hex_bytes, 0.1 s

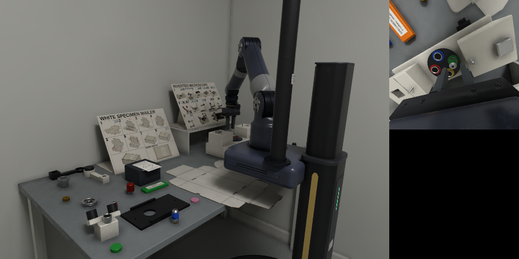R 223 347 1598, 0 100 0, -81 0 -59, 31. Base. Camera 1265, 0 22 97, 100 -2 0

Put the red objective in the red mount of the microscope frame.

8718A472B8027FE740B31800800800
